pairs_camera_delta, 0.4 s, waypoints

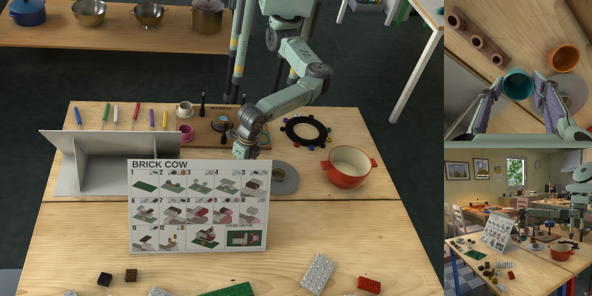R 70 77 1435, -9 70 71, 66 -49 57, 54. Base. Camera 1139, 9 -70 -71

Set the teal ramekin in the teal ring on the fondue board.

position x=+56 y=-110 z=+82 rotation rx=+0.2 ry=-0.3 rz=+0.4 grip=-9 | base forward=+0 left=+0 turn_left=+0.0
